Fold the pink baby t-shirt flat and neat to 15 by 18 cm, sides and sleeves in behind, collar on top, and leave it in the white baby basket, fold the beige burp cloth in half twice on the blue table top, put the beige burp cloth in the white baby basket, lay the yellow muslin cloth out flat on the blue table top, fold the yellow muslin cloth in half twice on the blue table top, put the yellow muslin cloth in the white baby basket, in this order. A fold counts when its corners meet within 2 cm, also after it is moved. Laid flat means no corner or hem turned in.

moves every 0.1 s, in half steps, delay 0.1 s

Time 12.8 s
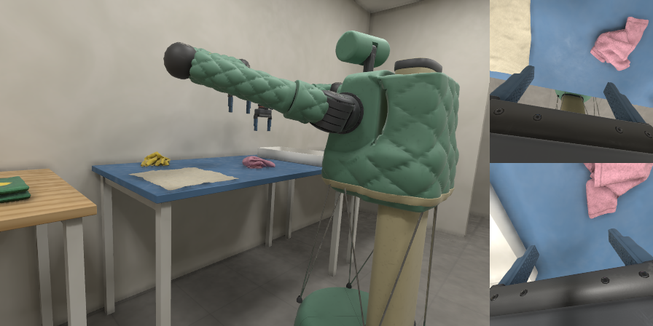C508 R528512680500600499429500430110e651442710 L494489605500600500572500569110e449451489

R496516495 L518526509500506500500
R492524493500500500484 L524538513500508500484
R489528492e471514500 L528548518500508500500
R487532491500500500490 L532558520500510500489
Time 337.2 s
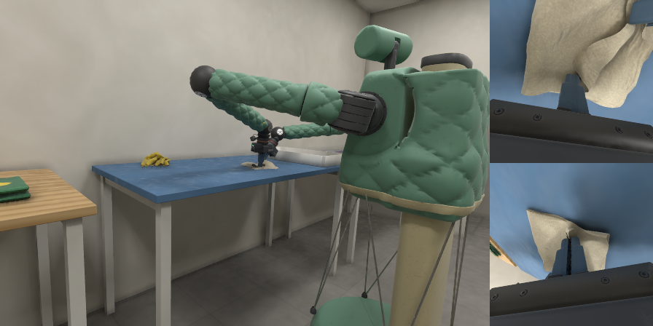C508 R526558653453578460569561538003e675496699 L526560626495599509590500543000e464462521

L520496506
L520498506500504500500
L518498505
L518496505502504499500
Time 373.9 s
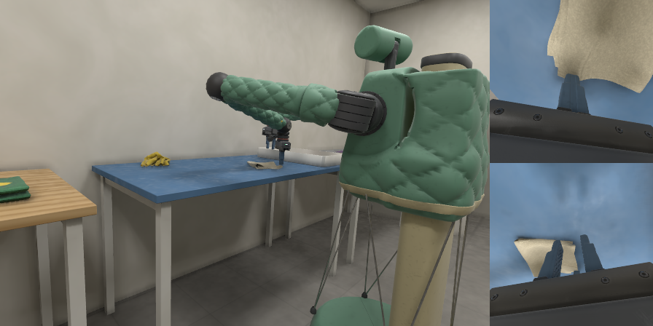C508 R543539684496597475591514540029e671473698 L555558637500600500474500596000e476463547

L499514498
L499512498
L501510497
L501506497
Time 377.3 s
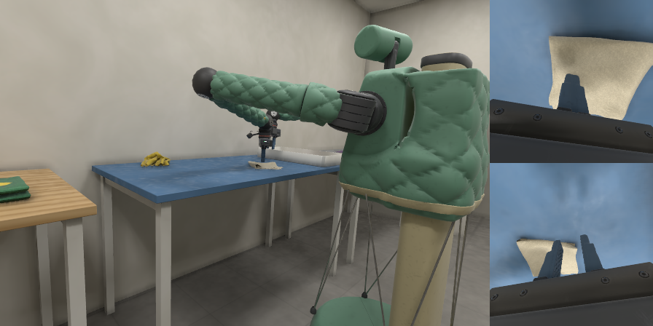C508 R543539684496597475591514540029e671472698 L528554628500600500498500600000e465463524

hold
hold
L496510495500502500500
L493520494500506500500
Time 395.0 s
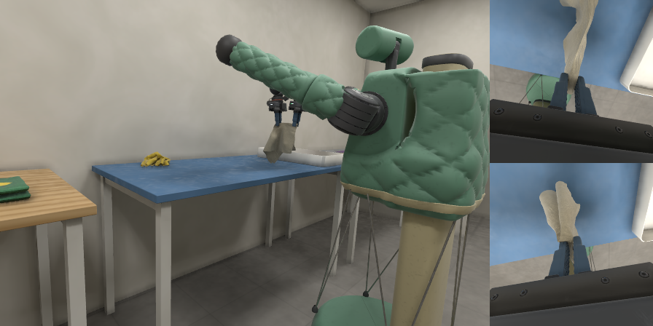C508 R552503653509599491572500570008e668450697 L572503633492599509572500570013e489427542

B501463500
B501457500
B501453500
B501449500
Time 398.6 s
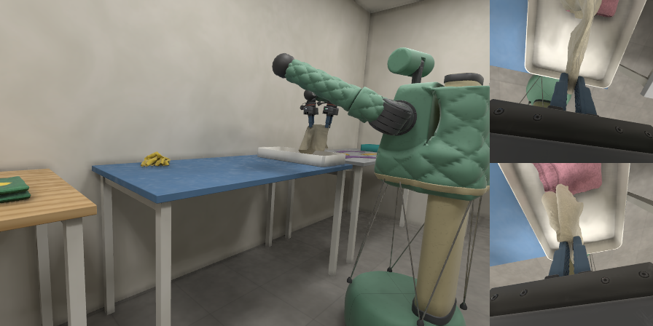C508 R612503714508599491571500570008e727450758 L633503694491599509571500570013e549427602

hold
hold
hold
hold
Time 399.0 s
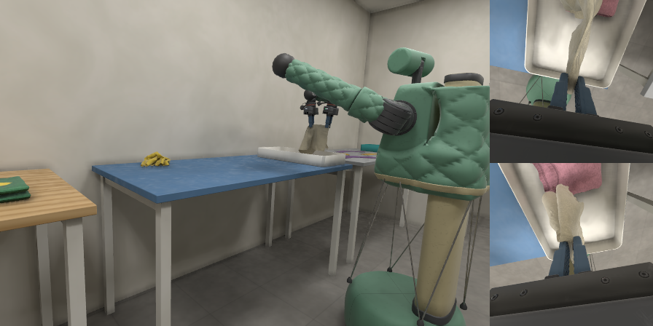C508 R612503714508599491571500570008e728450758 L633503694491599509571500570013e549427602

hold
R510498502 L507500501
R519500507 L519502507
R532504516 L534504515
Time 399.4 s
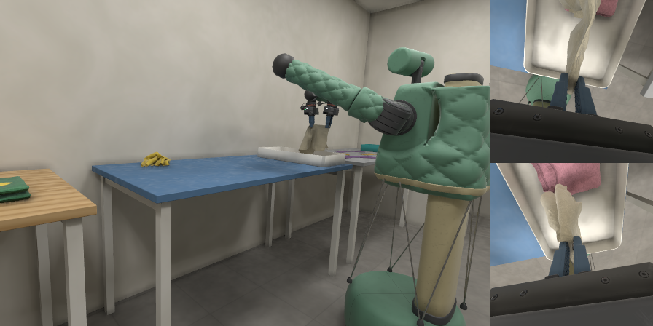C508 R614503715508599491571500570008e730450758 L634503695491599509571500570013e550427604

R543508521 L543506521
R550510527e545516507 L550510525
R553510528e549514505 L552512526
R550512527502500499500 L551514524
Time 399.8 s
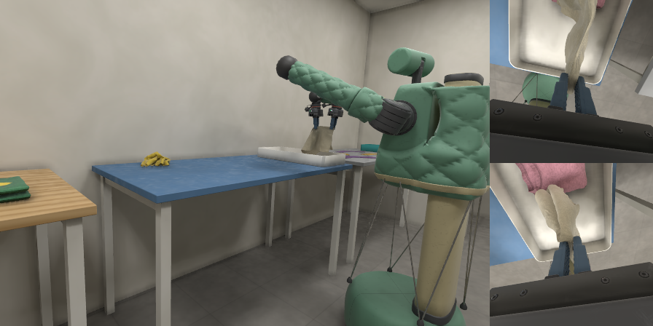C508 R626506722508599491571501570008e742453760 L646506702491599508571500570013e557427615

R548514526 L546516522e530512550
R538516520 L537516518e527512543
R525516515 L527516514e518516533
R513520509 L515520508
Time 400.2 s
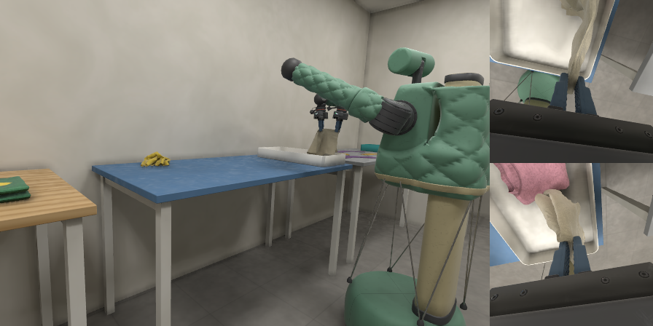C508 R633510727508599491571500570008e751457760 L653510706491599508571500570013e563428623

R509524505 L508524503
R504528500 L504526500
R503530501 L504530500
R503530501e497516504 L504532500
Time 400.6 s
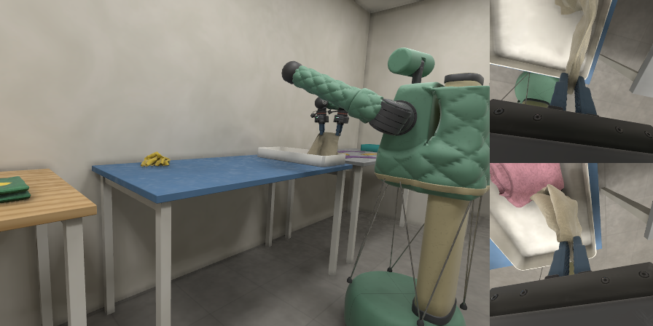C508 R635518728509599491571500570008e752460761 L655518707491599509571500570013e563432627

R502530499e497514504 L502532499
R497528495502500499500e487516504 L499528494
R493526490e482514504 L493526490501500497500
R487524486504500498500 L486524485503500496500
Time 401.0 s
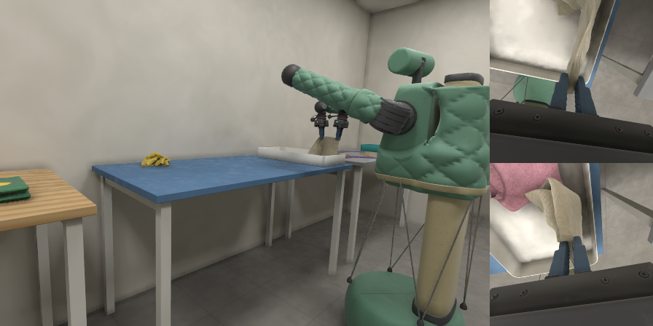C508 R634524728509599492571499570008e751462762 L654524707492599509571500570013e562435628

R482524482505500496500 L484524481505500496500
R481524478505500496500 L483522479505502496500
R482522480505500497500 L483522477505502496500
R484522481504500498500 L483522479e477520484
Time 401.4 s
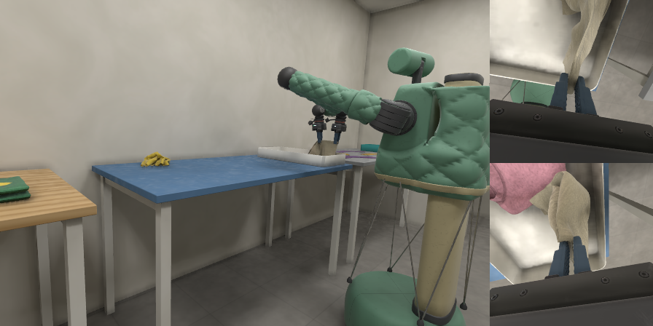C508 R630530724512599495571495570008e744463762 L651529703495599512572495569013e557439624

R483522479503500496500 L483524479503500496500e480520485
R482522480503498496500 L483524479503500496500e474526483
R480522481505498496500 L481522478503500496500
R479522479 L481522478503500496500
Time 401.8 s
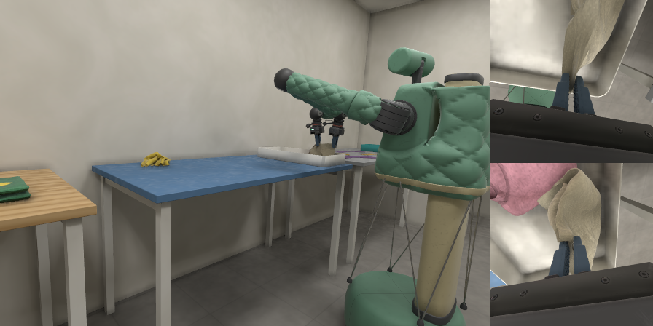C508 R626536719515599498570491570008e736464762 L646536698498599515572491569009e552443619

R478522477504500498500 L480524476505500496500
R479520479504500498500 L480522476
R481520478505500496500e454508497 L480520476503500496500
R481518478e455502495 L483518479503500496500
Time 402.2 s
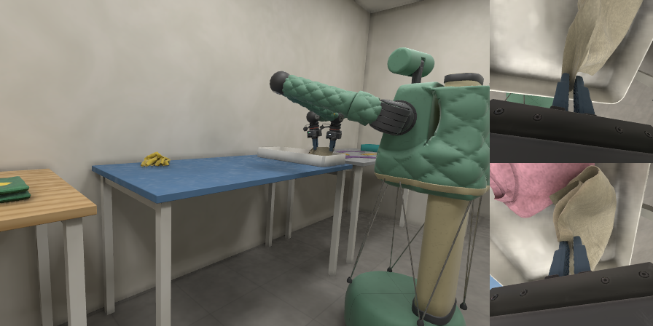C508 R621541715518598500570487570008e728465761 L641541694501598517571487569009e546447614

R481518478504500498500 L483518477503500496500
R482518480504500498500 L483518479503500496500
R482516480503500496500 L483518479503500496500e481520478
R482518480503500496500 L482518480504500498500
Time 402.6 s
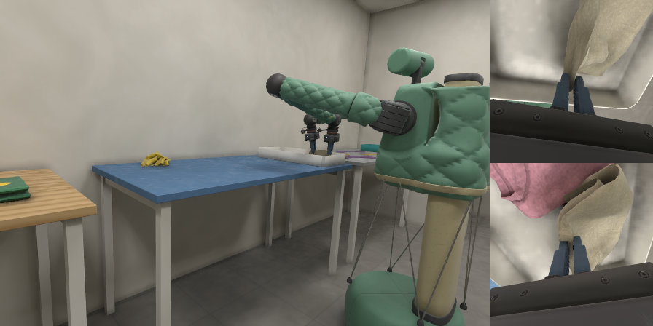C508 R618545711520598502570485570008e720465760 L638546690503598519571485569009e542451608

R482518480505500497500 L482516480504502498500
R482516482505500497500 L483516479503500496500
R482514482 L483514479505500496500
R482514482503500496500 L484514481
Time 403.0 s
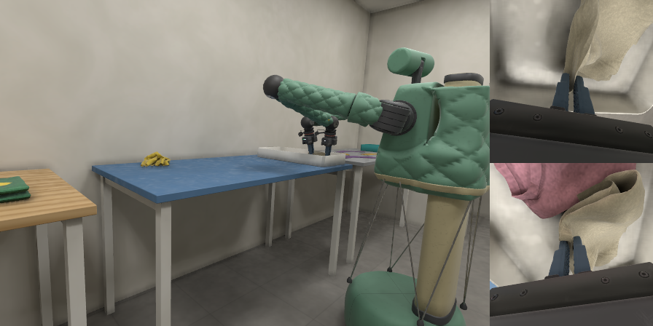C508 R614550708522598504570481569008e712467759 L634550686505597522571481568009e537454602

R485512483 L485514483501500497500
R487510486502498499500 L488512484501500497500
R488510488 L489510485
R490510487 L491508486
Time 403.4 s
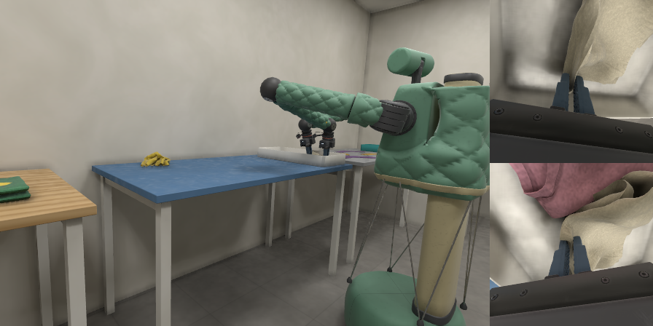C508 R611553705523597506569479570008e706468758 L631553683506597523571479568009e534457597

R490510489 L492508488
R490508489 L492510488
R491506491e480504494 L493508490
R493506490e480506494 L493508490
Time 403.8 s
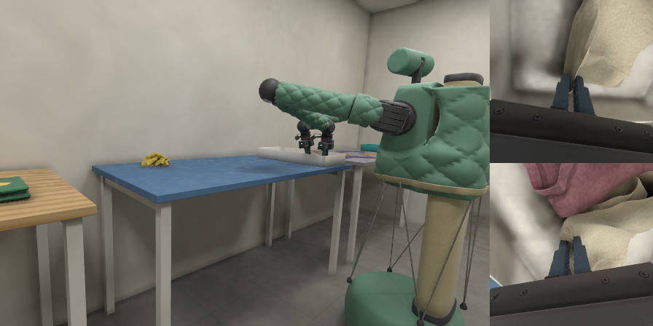C508 R608556702523597506569479570008e703469757 L628555681506597523571479568009e533459595

R494504492 L496506491
R497502495 L499502494
hold
hold
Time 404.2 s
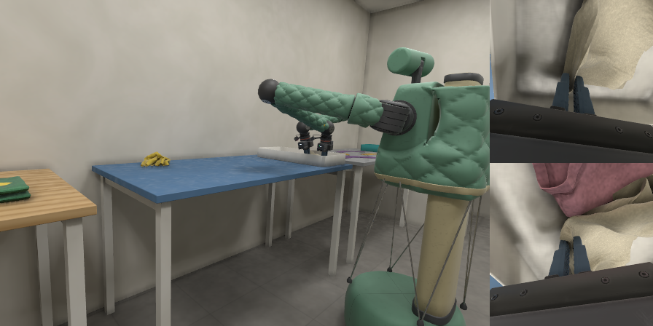C508 R608556701523597506569479570008e702470757 L628556680506597523571479568009e532460594

R499498498 L501500497
R499500498 L500500496
R499500498
L501498497
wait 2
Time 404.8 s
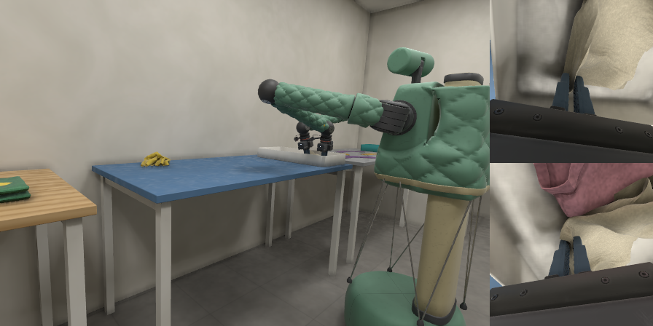C508 R607557701523597506569479570008e702470757 L627557680506597523571479568009e532460594

R502494499 L502494499
R503488501 L504488500
R505482502499500503500 L507482501499500503500
R508476503497502504500 L510478502497500504500e512482516
R510470506495502504500 L512472506495500504500
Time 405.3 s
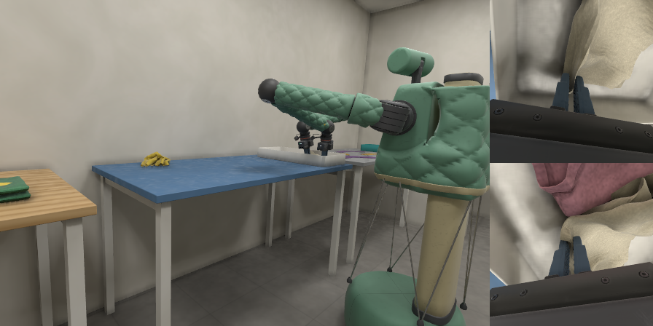C508 R608554702522597505569481570008e704469757 L628554680505597522571481568009e534457595

R510468506495500504500 L512468506495500504500
R510468506497500504500 L512466506495500504500
R511466508497500504500 L512466506495500504500
R513464509495500504500e527490505 L514466507495500504500
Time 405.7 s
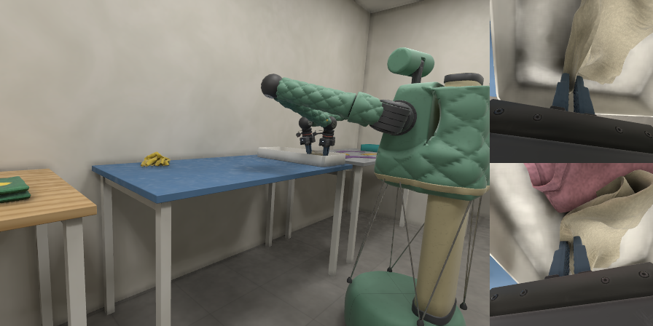C508 R610548703519598502570485570008e710467759 L630548682502598519572486568009e537451599

R516464510494500507500 L516466510495500504500
R517460512494500507500 L519460513494498505500
R518458516494500505500 L522458514494498505500
R521458517494500505500 L523458516494500507500e529470533
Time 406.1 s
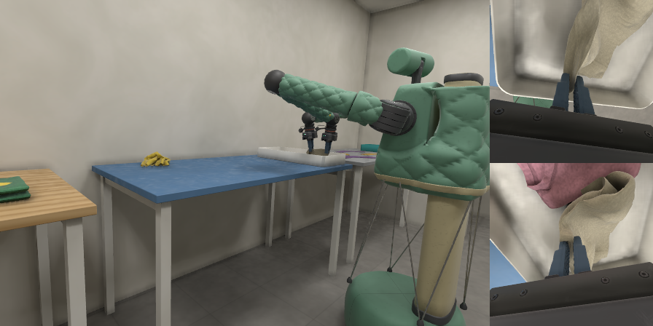C508 R614540706515599498571491570008e719465760 L634540685498599515571491570009e542445605

R524456517494502507500 L524454517494500507500
R525452519494502507500 L526452518494500505500
R526452521495500504500 L525454519494500505500
R525452524497500504500e541492503 L526452521
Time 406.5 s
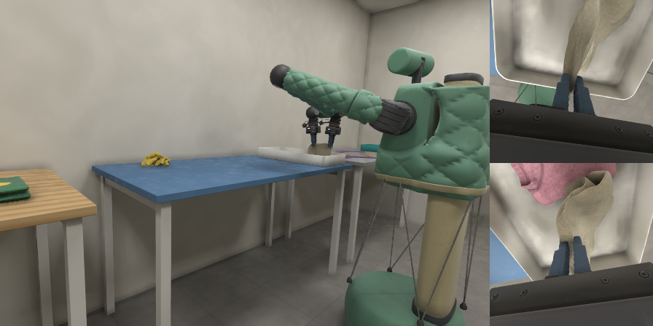C508 R619531711510599493571498570008e731463761 L639531690493599510572498570009e549437612

R525452524497500504500e538488500 L526454521499500503500
R526450523 L526452523
R527446525 L529448524
R528444526 L531446523e526482523
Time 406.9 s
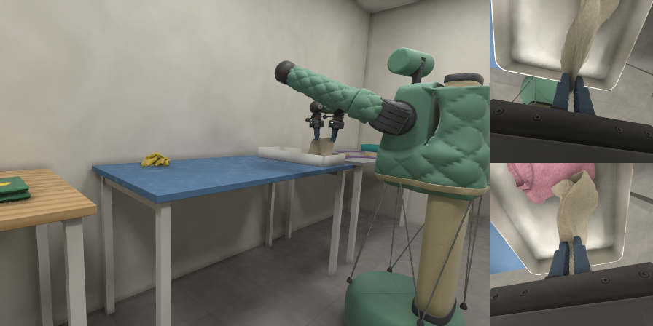C508 R625521717508599491571500570008e741460761 L645521696491599509572500570009e555431616

R531444527 L531444527e529480524
R532444529 L533446528
R533450531 L534452530
R533462533e534496497 L534464530
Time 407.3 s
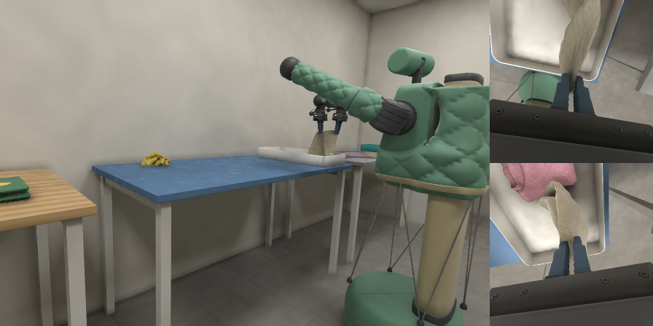C508 R632509723508599491571500570008e750457761 L652509702491599509572500570009e562426621

R536474534e539500497 L535474532
R540486537502500499500e541508498 L540486537
R544494541503500496500e539514499 L546494540501500497500
R549496547503500496500e543516497 L550498545503500496500
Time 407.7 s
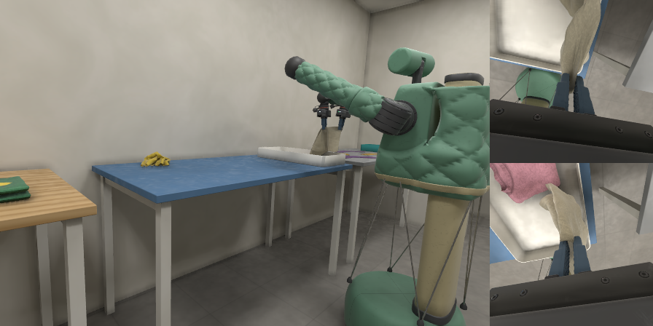C508 R640505731509599492571500570008e760457760 L660505710492599509572500570009e570425629

R553498550505500496500e545516496 L554500548505500496500
R555496549506500495500e547514496 L555498549505500496500
R551496547505500496500e542514495 L552498548506500495500
R547498544505500496500e538516495 L549498543506500495500
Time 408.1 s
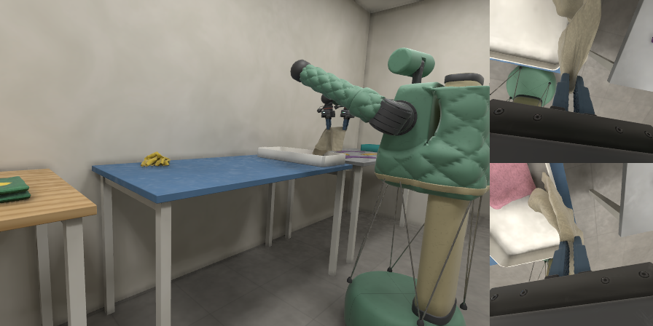C508 R653505744512599495571495570008e772460758 L673505723495599512572495570009e579427639

R540498538506498495500e529510495 L542498537505500496500
R528496526 L530498526505500496500
R518496516504500498500 L518498516
R508496507 L509498505
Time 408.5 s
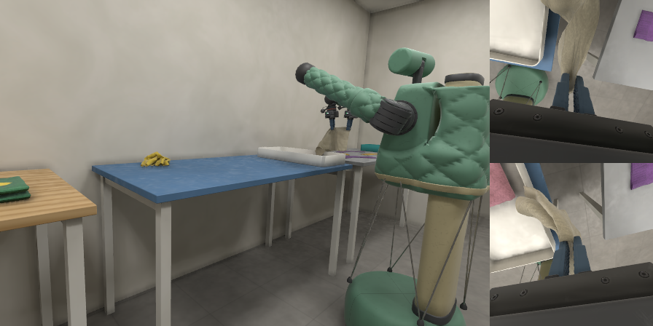C508 R660505751514599497571492570008e778461757 L680505730497599514571492570009e585429644

hold
R498496496
hold
hold
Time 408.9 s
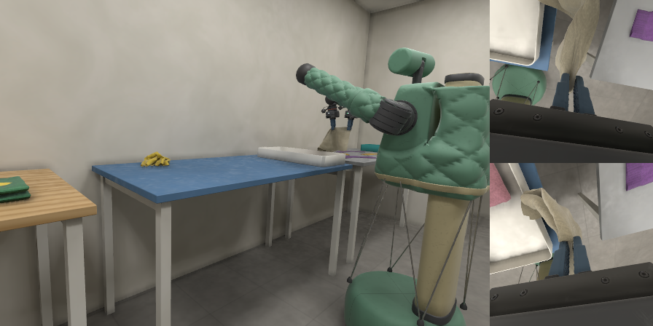C508 R661505752514599498571491570008e778461757 L681505730498599515571491570009e585429644

R498496496500500500500
hold
hold
hold
